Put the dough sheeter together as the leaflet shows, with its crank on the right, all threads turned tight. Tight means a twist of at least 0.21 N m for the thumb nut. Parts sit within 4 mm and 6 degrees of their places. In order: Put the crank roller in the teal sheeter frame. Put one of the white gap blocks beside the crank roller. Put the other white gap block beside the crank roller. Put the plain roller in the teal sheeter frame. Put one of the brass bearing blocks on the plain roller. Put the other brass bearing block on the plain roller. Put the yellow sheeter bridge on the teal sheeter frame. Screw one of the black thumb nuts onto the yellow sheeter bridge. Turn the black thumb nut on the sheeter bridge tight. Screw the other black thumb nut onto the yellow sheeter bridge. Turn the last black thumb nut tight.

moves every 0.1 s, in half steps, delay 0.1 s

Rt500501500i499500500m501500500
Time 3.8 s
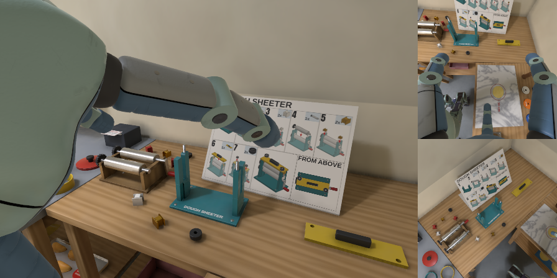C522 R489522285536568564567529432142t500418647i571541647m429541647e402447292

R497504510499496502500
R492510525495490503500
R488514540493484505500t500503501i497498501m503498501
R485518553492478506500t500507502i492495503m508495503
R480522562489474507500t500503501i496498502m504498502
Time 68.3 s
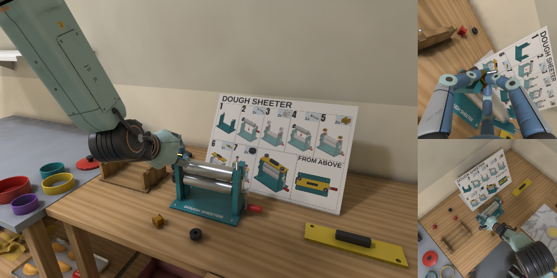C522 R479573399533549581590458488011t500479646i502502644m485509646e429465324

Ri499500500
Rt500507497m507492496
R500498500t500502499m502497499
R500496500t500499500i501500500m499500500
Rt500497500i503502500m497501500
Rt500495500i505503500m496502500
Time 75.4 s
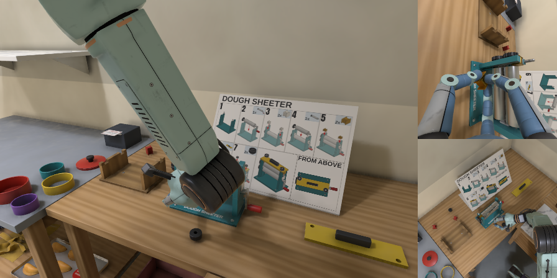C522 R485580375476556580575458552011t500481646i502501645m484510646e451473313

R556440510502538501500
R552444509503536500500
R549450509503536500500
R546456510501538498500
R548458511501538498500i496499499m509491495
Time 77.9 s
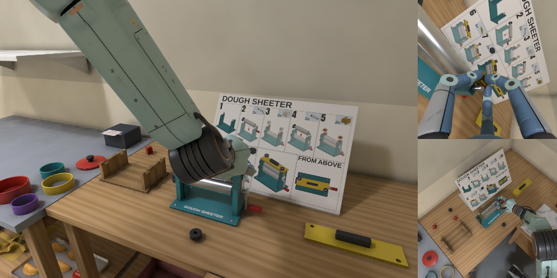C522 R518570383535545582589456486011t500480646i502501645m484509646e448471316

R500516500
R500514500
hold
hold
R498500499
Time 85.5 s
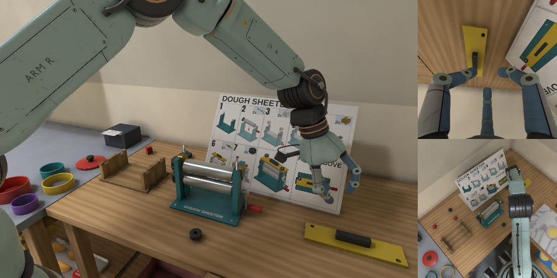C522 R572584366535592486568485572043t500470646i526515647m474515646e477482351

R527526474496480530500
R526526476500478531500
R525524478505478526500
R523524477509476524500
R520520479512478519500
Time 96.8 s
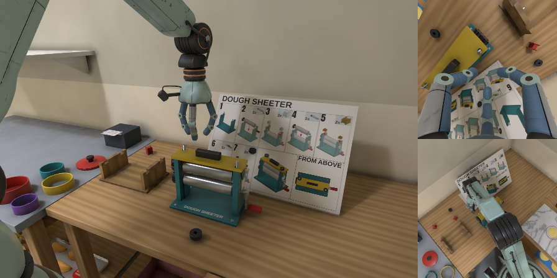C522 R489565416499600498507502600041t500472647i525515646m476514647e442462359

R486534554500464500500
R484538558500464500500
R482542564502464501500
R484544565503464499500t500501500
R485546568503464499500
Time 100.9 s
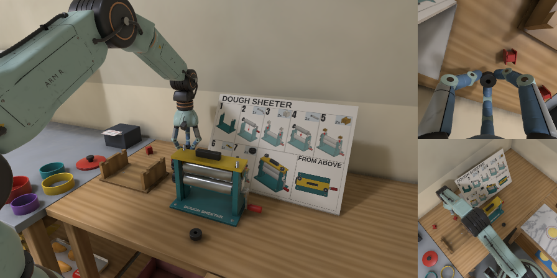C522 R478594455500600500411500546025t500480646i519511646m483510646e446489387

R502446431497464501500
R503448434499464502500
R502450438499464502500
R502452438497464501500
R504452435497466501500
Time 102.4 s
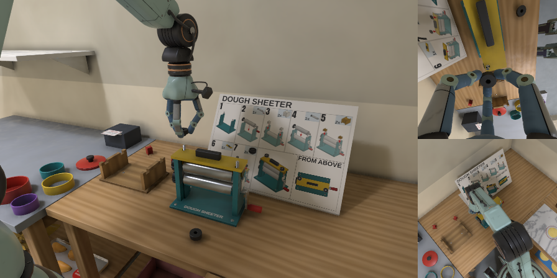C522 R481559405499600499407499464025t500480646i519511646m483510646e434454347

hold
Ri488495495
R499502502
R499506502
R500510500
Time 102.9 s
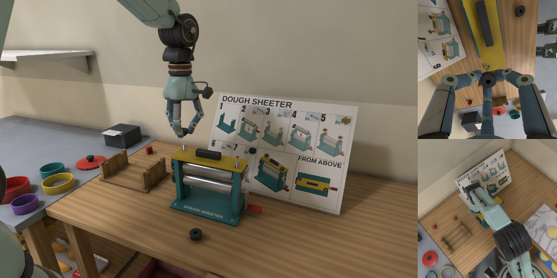C522 R481559405498600499407498464025t500480646i519511646m483510646e434455348

R500512500
R500512500
R500510500
R500510500
R500512500
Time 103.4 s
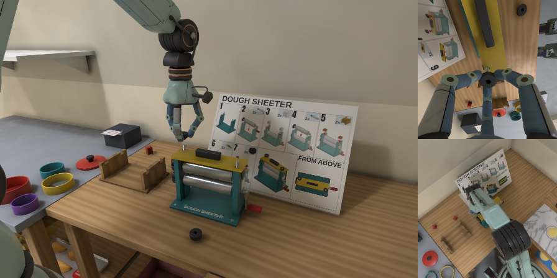C522 R481562405498600498407498464025t500480646i519511646m483510646e435455349

R500512500
R500510500
R500510500
R500512500
R500512500
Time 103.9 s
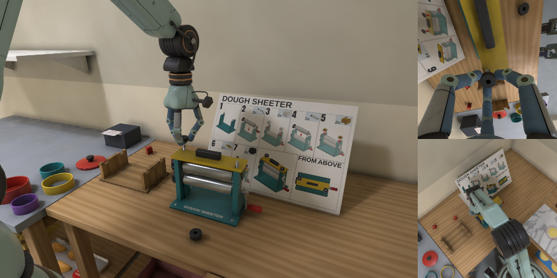C522 R481565405498600498407498464025t500480646i519511646m483510646e435456350

R500512500
R500512500
R500498500
hold
hold
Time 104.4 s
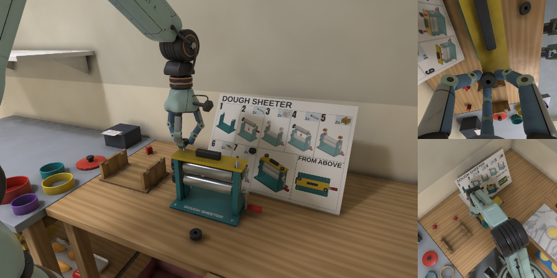C522 R481567405498600498407498464025t500480646i519511646m483510646e436456351

R498500499
Rt500508497i490493495m511495495
hold
R500502500t500511496i486491493m515493493
R500506500502500501500t500514493i482490490m518491490
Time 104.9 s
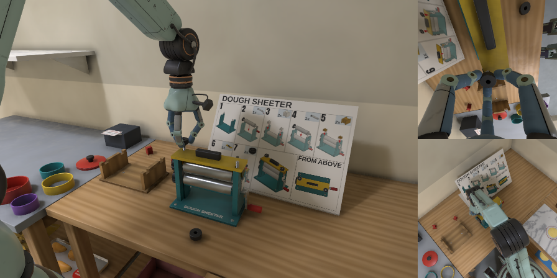C522 R481566405498600499407498464025t500480646i519511646m483510646e436456350

R500510500i481490490m518490490
R498512499
R500498500
hold
hold
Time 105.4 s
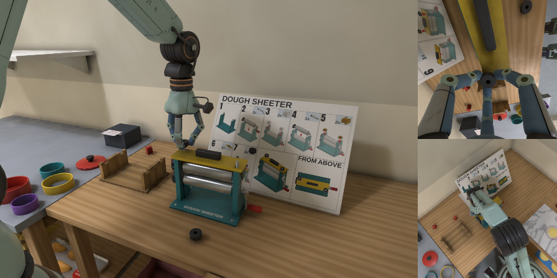C522 R481567405498600499407498464024t500481646i519511645m483510646e436456351

hold
hold
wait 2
R498502499
hold
R499504502
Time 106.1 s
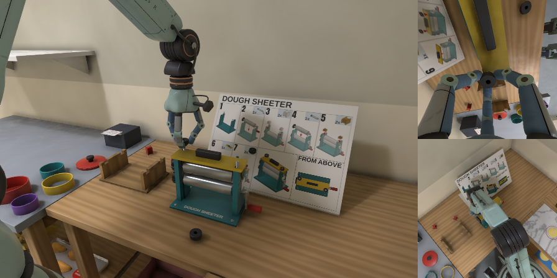C522 R481567405498600499407498464024t500481646i519511645m483510646e436456350

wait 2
R498502499
hold
R500502500
hold
R499502502
hold
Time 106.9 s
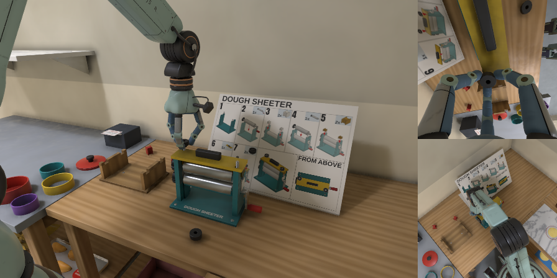C522 R481568405498600499407498464024t500481646i519511645m483510646e436457351

R500502500
R498502499
R498502499
R499502502
R499504502
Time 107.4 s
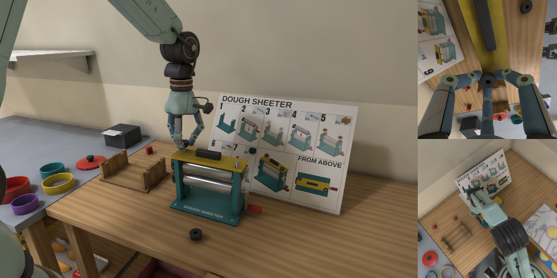C522 R481568405498600499407498464024t500481646i519511645m483510646e437457351

hold
hold
hold
R498502499
hold
R497502501
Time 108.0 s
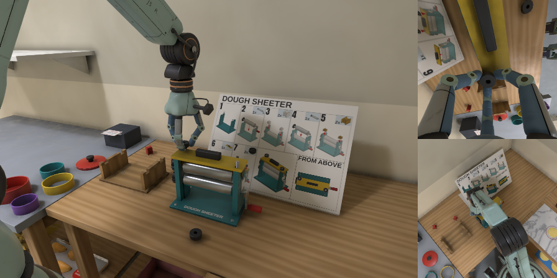C522 R481569405498600499407498464024t500480646i519510645m484509646e437457351

R497502501
hold
R497504501
hold
R500502500
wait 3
R500504500
R498502499
R500500500
hold
R500498500
R498496499
R499498497
R499500497
R498502499
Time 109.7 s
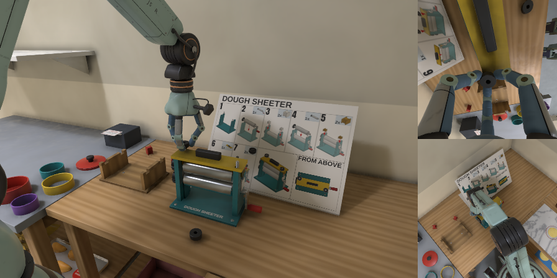C522 R481569405498600499407498464024t500480646i519510645m483509646e437457351

R499504502
R500506500t501514495i481491490
R498506499
hold
R500504500t501514494
R498502499
R494500499
R495500501
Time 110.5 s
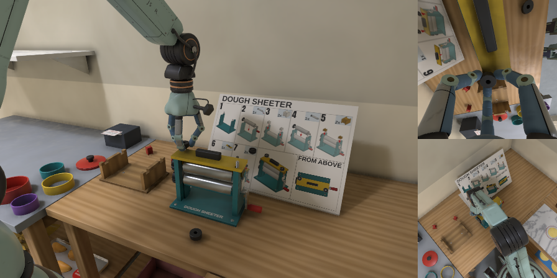C522 R481569405498600499407498464024t500481646i519511645m483509646e437457351

R497500501
R497498501
hold
R498500499501500503500
R500502500
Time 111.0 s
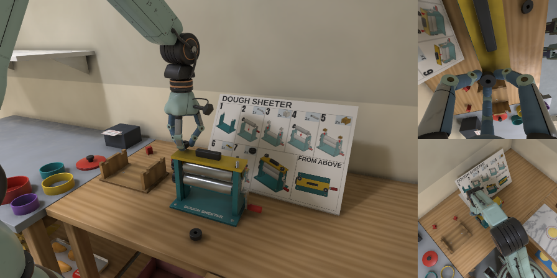C522 R481569405498600500407498464024t500480646i519510646m484509646e437457351

R500504500
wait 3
R500504500
hold
hold
R500502500
R503500499
R504500500
R503498499
R503498499t501513494
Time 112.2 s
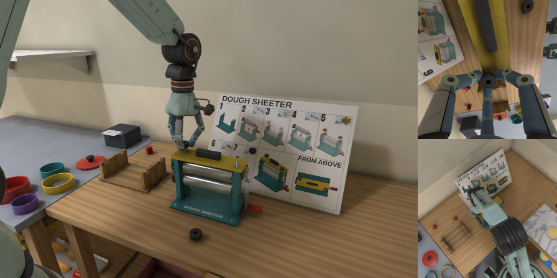C522 R481569405497600500407497464024t500481646i518512646m483510646e437457351

Rt501513494i480489489
R501500498
R500502500
R500504500
Rt501513494i481490490
R501504498
R504504498
R503500495
R499500497t501512494i481488489
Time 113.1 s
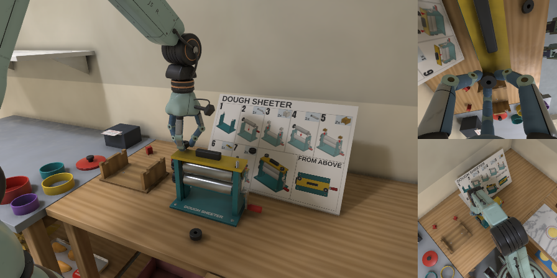C522 R482569405497600500407497464024t500482646i518512646m483510646e437457351

R498502499
R498504499
R500504500
R500504500
R501504498
R499502495
R500500493
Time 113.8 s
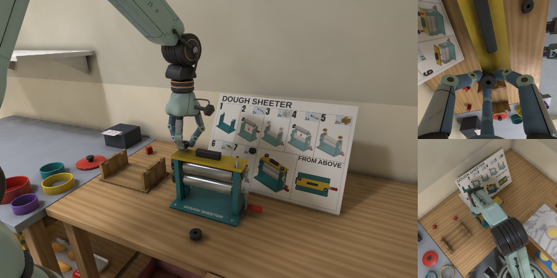C522 R481569405497600500407497464024t500481646i518511645m482510646e437457351

Rt501513494m519492490
R498498496
hold
R498500499
R498502499
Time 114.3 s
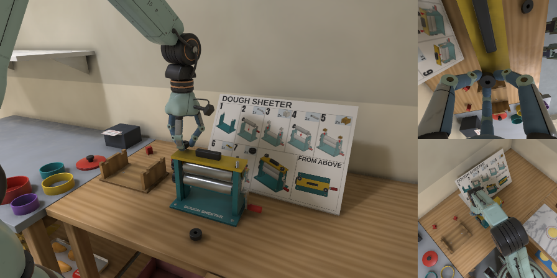C522 R481569405497600500407497464024t500480646i517511645m482509646e437457351

R498504499
hold
R499504497t501514494i483489490
R498502496
R495500497
R496500500
R497502501t501514494m519494491
hold
R498504499
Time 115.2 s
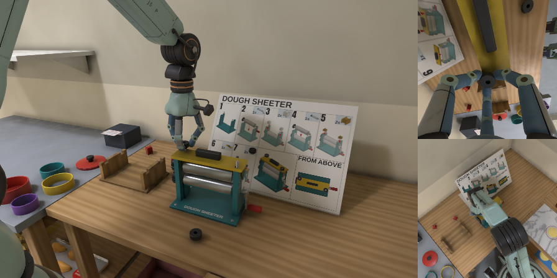C522 R481569405497600500407497464024t500480646i518510645m483509646e437457351

R498506499
R496504500
R496500500
R498502499
R500502500
hold
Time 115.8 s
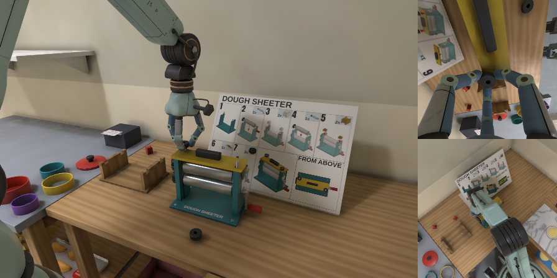C522 R481569405497600500407497464024t500480646i518510645m483510646e437457351

R498504499
hold
R497502501
R499500502
hold
R497502501
R500504500
R500504500
R497504501t501514494i481491491m518492491
R498502503
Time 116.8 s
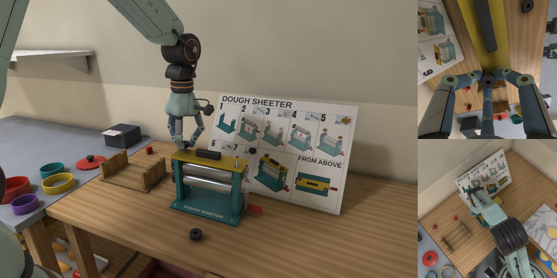C522 R481569405497600500407497464024t500481646i519510645m484510646e437457351

R499500502
R500502500
Rt501514494i480490489m517491491
R500504500
hold
Rt501513494i481490490
R499502502
R501500503
R502500504
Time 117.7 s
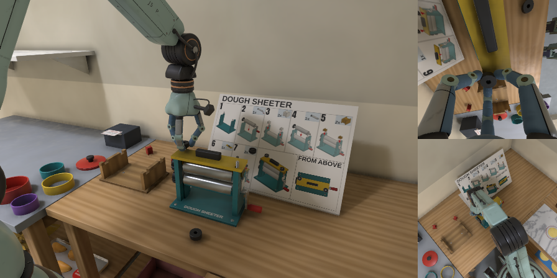C522 R481569405497600500407497464024t500481646i519511646m484510646e437457351

R503498502
R502498501
R500500500
R500502500
hold
R499504502
R502504501t501513494i480489489m517490490
R503504502t501513495i481490490
R503502502t501512495
R503500499t501512495
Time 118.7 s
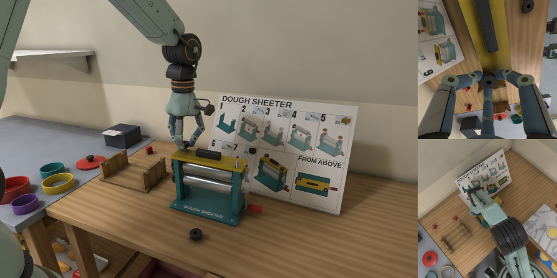C522 R482569405497600500407497464024t500482646i519512646m483511646e437457351

Rt501512494
Rt501512494i480489489
R501502498t501512494
R501504498t501512494
Rt501512494
R503504499t501512495
R505502499t501512495
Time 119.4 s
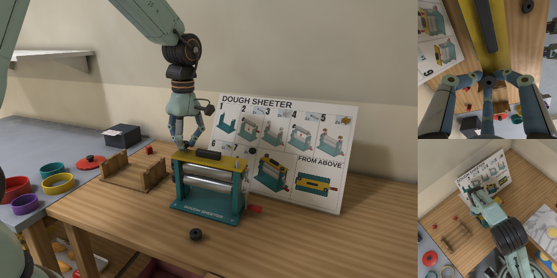C522 R482569405497600500407497464024t500482646i518512645m483511646e437457351

R504500498t501512495i481489490
R499500497t501511494i481488489m519489490
R499502497t501511495i480487489
R499504497t501512494m519490490
Rt501512494i481488489
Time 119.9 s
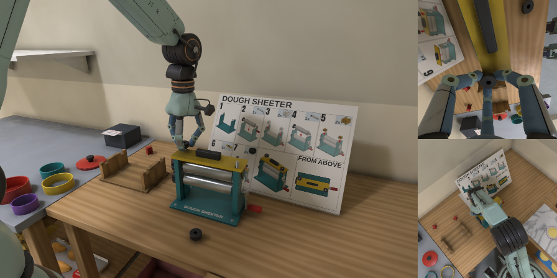C522 R482569405497600500407497464024t500482646i518512645m482511646e437457351

R501504498t501512494i482489490
R502504497t501512494
R502500497t501512495
R499502497t501512495i481488489
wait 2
R500504500
hold
R500500496t501513494i482489490m519491490
R501500494
R502500492
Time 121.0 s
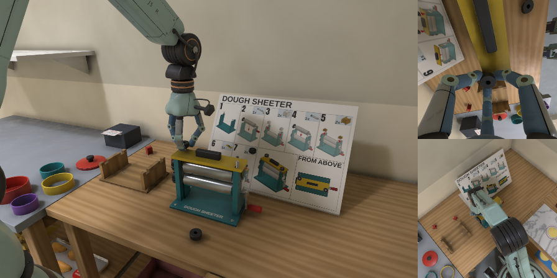C522 R481569405497600500407497464024t500481646i517511645m482510646e437457351

R501496491
R497498493
R498500496500500500500
R498502496503500499500
R498504499t501513494i482488490m521493490
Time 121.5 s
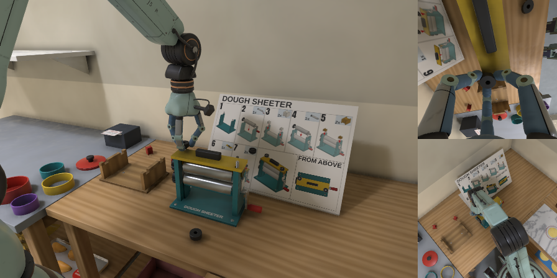C522 R481569405497600501407498464024t500481646i517511645m482509646e437457351

R498504499
R498506499501500498500t501513494i483489490
hold
R498504499
hold
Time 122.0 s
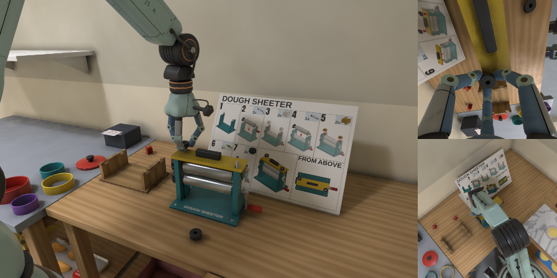C522 R481569405499600502407500464024t500481646i518511645m483510646e436456350

hold
R500502500
R500500500
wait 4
R500500500500544500500
R500500500499588502500
R500500500499604502500
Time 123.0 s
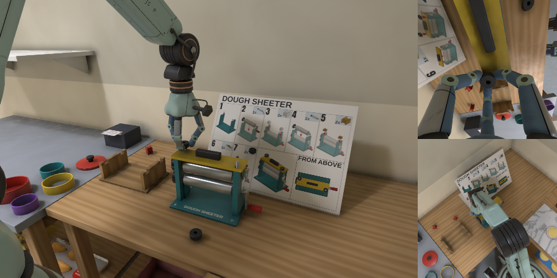C522 R481569405499600502401499486024t500481646i519510645m484511646e436456350

R498500499499608502500
R498500499499608502500
R498500499500606504500t501514494i480490490m518490490
R498500499500604504500
R497500501498608503500
